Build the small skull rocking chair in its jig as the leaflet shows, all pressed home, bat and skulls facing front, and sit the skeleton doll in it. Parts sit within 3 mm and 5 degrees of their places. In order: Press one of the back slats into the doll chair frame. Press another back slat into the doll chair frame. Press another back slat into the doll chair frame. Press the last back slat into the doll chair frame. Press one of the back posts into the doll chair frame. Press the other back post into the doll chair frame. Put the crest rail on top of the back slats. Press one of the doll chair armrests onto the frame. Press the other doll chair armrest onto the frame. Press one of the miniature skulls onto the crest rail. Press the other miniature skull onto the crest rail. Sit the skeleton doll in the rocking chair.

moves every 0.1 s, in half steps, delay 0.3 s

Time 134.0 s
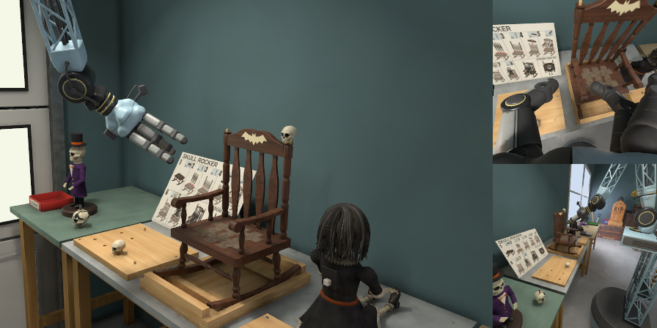C513 R441564561569563536550495413060t500457676i530625657m500541678r470625657e381417488

R431566539505500495500
R431570537
R436578536
R445584532
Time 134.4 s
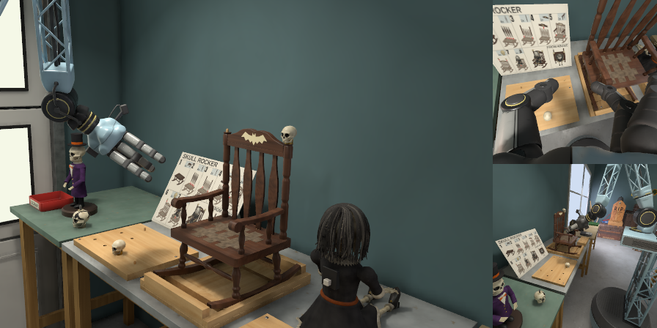C513 R426578570569562537550496414060t500457676i530625657m500541678r470625657e390428508

R455586527
R465588521
R470592517
R478596512
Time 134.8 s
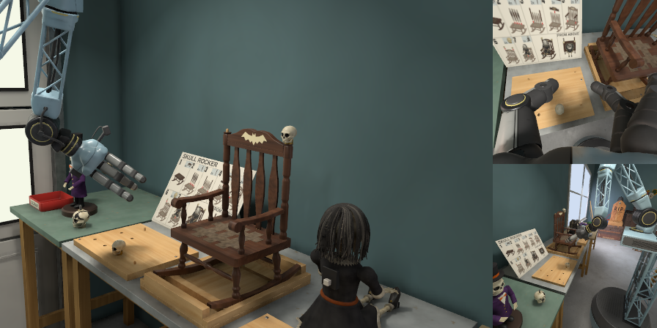C513 R413595577570561537550496413060t500457676i530625657m500541678r470625657e395446531

R480596511
R485594508
R490588507
R493570504
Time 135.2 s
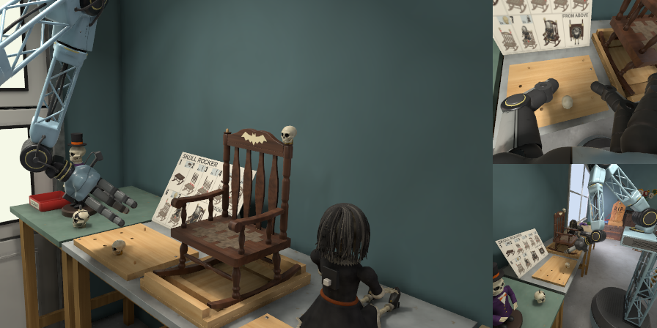C513 R407616581570561537550496413060t500457676i530625657m500541678r470625657e398467550

R496548501
R498526499
R501508498
hold
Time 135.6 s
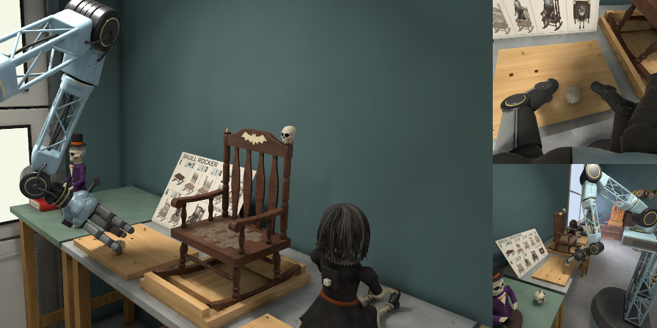C513 R405633583570561537550496413060t500457676i530625657m500541678r470625657e399484559

hold
R500500500
hold
hold
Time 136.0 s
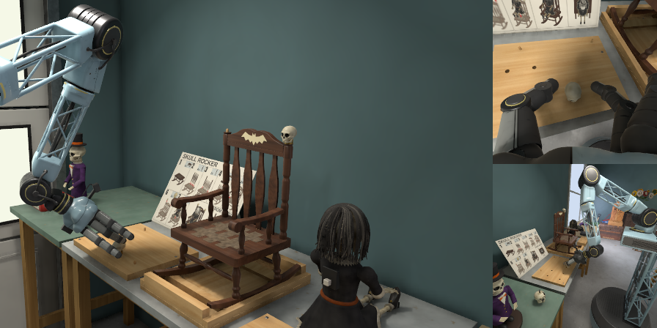C513 R405635582570561537550496414060t500457676i530625657m500541678r470625657e400485560

R500516500t500501500m500499501
R500532500t500505500m500496501
R501536502m500495500
R500528500t500505500m500494500
R501516498t500506500m500494500
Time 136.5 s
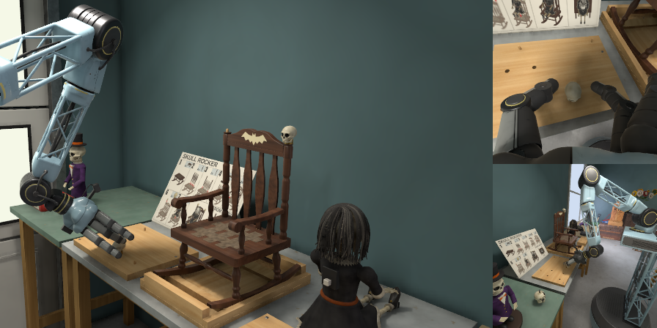C513 R405637582570561537550496414060t500457676i530625657m500540678r470625657e400489561

Rt500506500m500495500
Rt500506500m500494500
Rt500506500m500494500
Rt500506500m500495500
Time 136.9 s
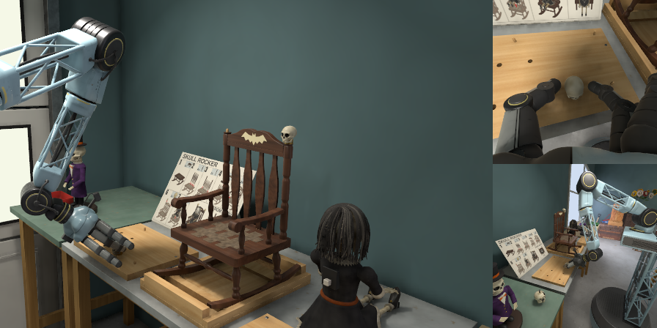C513 R405642582570561537550496414047t500463676i530625657m500533678r470625657e400493563

Rt500506500m500494500
Rt500502500m500494500
Rt500506498i500499501m500491497r500499501
Rt500519493i500494505m500472488r500496504
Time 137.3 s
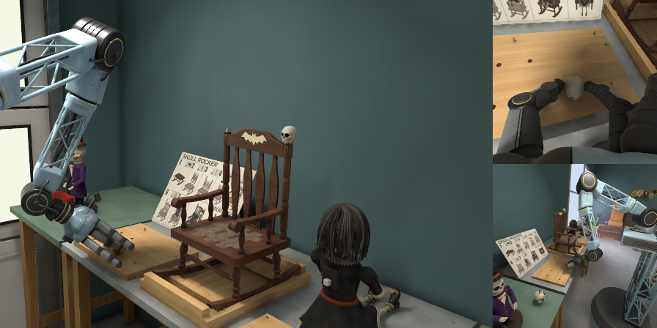C513 R405642582570561537550496414034t500470676i530625657m500527678r470625657e400493563

Rt500531487i500493506m500457477r500493506
Rt500534484i500492506m500453473r500491507
Rt500534484i500492506m500452473r500491507
R500496500t500533485i500492506r500494505
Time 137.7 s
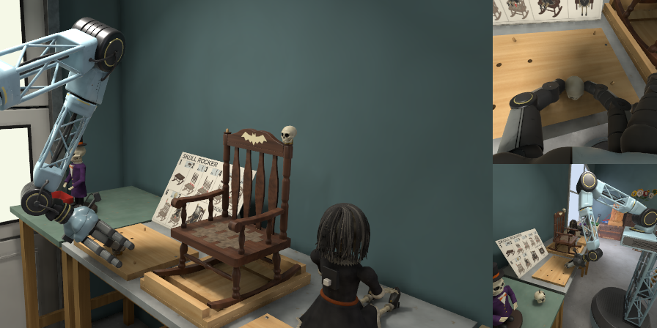C513 R405642582570561537550496414030t500472676i530622659m500525678r470623659e400493563

R500480500i500492505r500497502
R501458498i500492505
R501438498i500492505r500498501
R501422498i500492505r500497502
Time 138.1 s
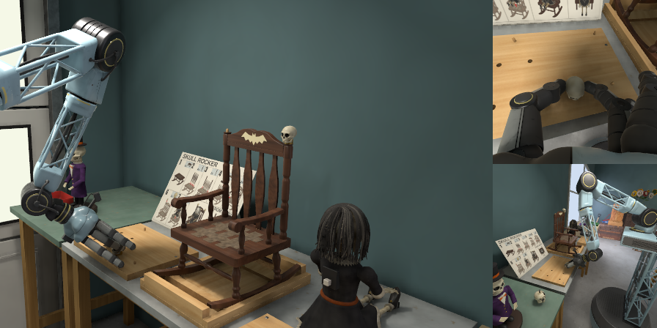C513 R405642583570561537550496414028t500473675i530612666m500525678r470610669e400491562

R500406500i500492505r500496502
R500396500i500492504
R500394500
R502396499r500496502
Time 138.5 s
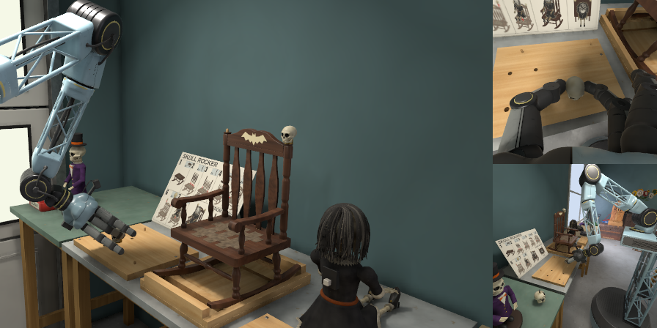C513 R405627582569561537550496414028t500473675i530603672m500525678r470607671e399474554

R507400498i500497501r500495502
R511402497
R522402496r500495502
R535404493r500495502
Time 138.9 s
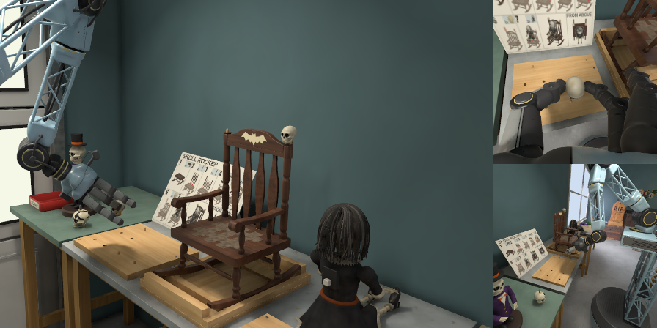C513 R405605582569561538550496414028t500473675i530596676m500525678r470602673e394451538

R547408488
R558412487
R569420484
R580428483498500499500
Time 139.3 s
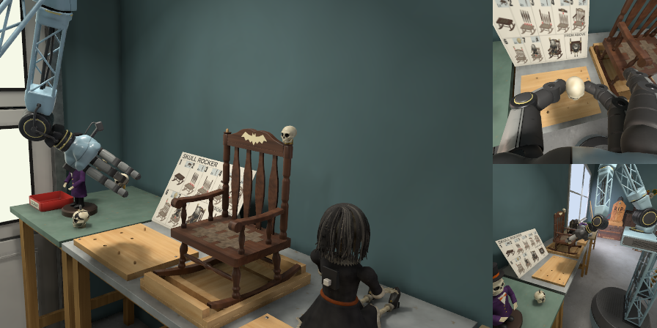C513 R411584581569561537550496414028t500473675i530594676m500525678r470596675e388432516

R584434482
R586438483
R588440481
R589440479
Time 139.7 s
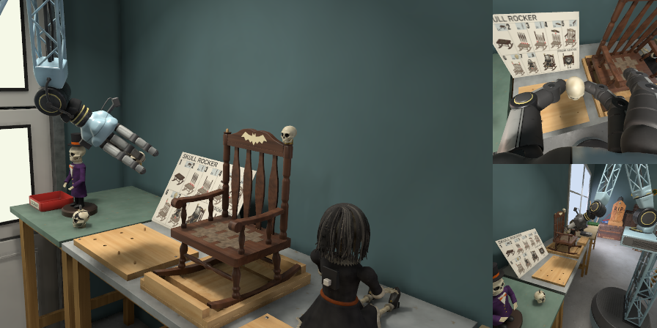C513 R427567578569562537550495414028t500473675i530594676m500525678r470595676e382420496

R589440479499500498500
R589440479
R588440481
R588442483
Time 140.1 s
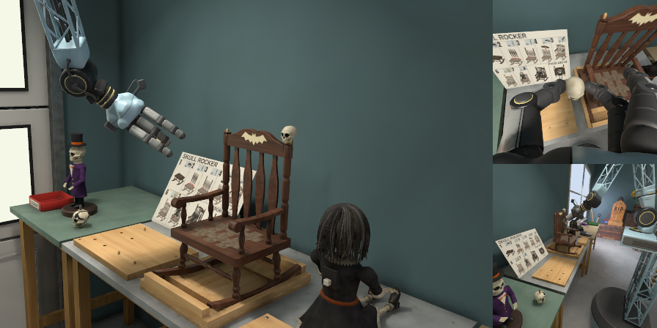C513 R446554573569562537550495414028t500473675i530594676m500525678r470595676e377415483

R583452494498500499500
R575468513
R559486527
R542496528
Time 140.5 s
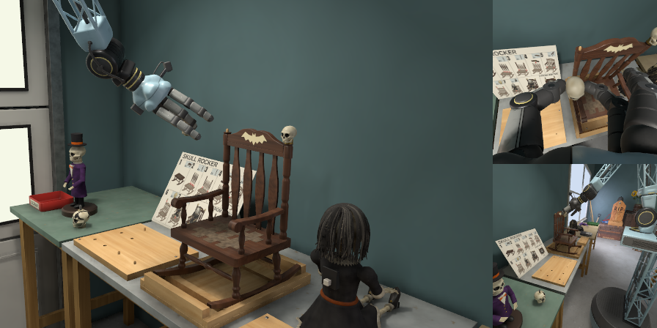C513 R465541569570562536550494414028t500473675i530594676m500525678r470595676e375414477

R522500519
R508500508
R499500502
hold
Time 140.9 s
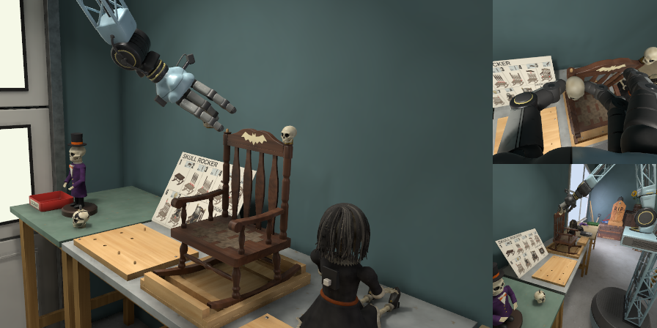C513 R477538574570562536550494414028t500473675i530594676m500525678r470595676e380416481

hold
R502500501
R512500508
R524500517
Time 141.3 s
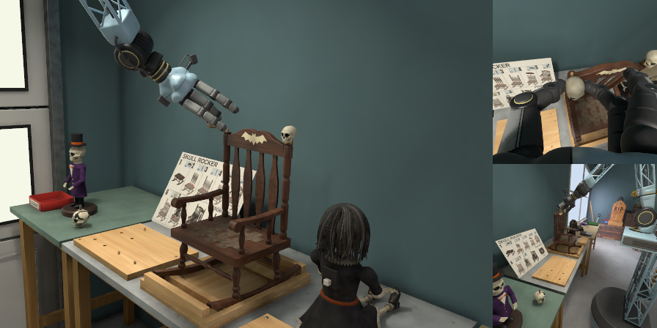C513 R477538575570562536550494414028t500473675i530594676m500525678r470595676e381416481

R536500527
R539500530
R534500526
R526500518e524510509
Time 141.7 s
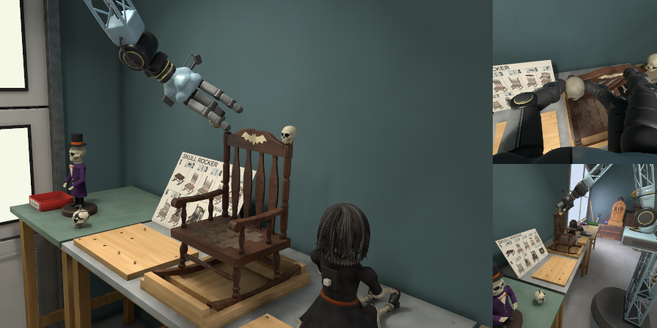C513 R482539578570562536550494414028t500473675i530594676m500525678r470595676e384417483

R514502508
R504506501
R498510499
R498510499
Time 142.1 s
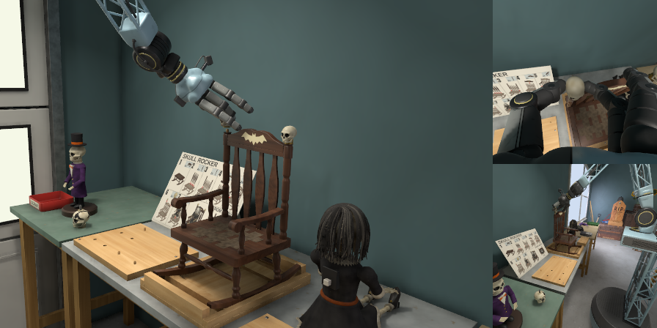C513 R488539583570562536550494414028t500473675i530594676m500525678r470595676e390420486

R500508500
R500506500
R500504500
hold
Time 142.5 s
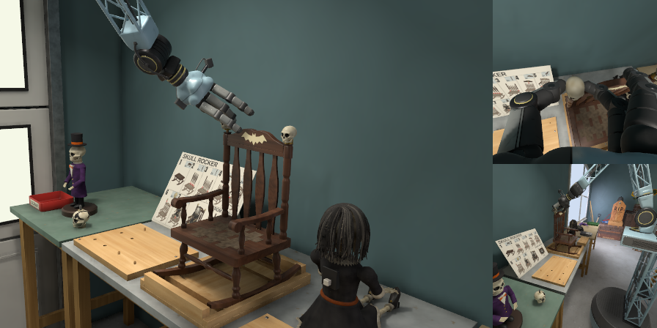C513 R487541583570562536550494414028t500473675i530594676m500525678r470595676e391420487

hold
hold
R502508501
R504518501
R503522503
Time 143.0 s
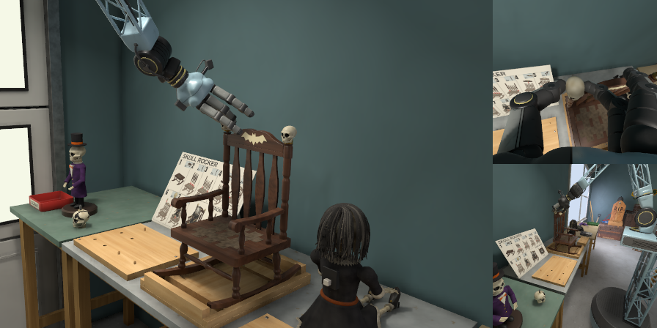C513 R487542583570562536550494414028t500473675i530594676m500525678r470595676e391421487

R504528501
hold
R504526501
hold
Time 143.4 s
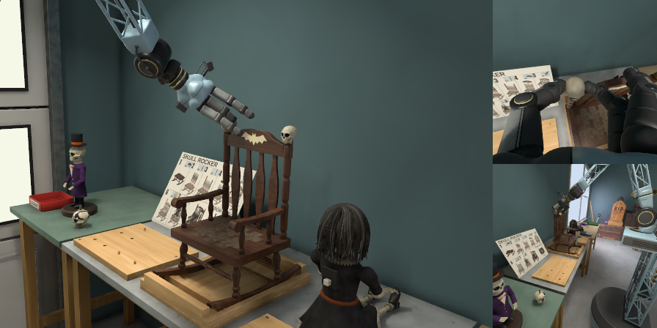C513 R488543583571561536550493414028t500474675i530594676m500525677r470595676e393421488

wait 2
R502518501t500517494m500473490
R501512498t500499500m500499500
R501506498m500500501
R501502498m500499500
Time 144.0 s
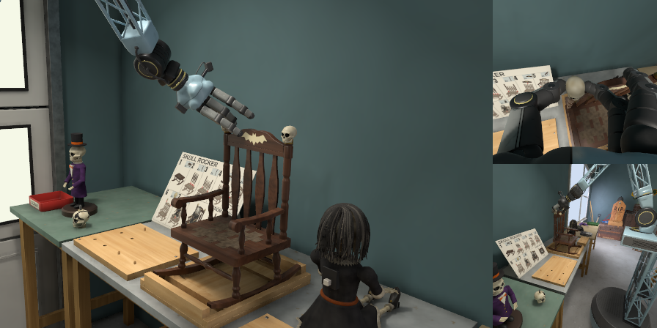C513 R488543583571561536550493414029t500473675i530594676m500526678r470595676e393421488

R500498500t500500499m500500499
Rt500499500
R500498500t500496500i500502499m500504500r500502499
Rt500490501i500515492m500509500r500515492
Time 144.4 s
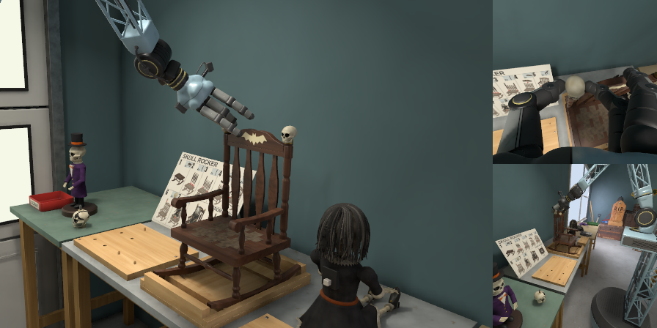C513 R487543583570562536550493414033t500471675i530594676m500528678r470595676e392421487

Rt500486501i500520489m500513500r500520489
Rt500489501i500517490m500510500r500520488
Rt500494500i500514490m500505500r500516489
Ri500512491r500510492
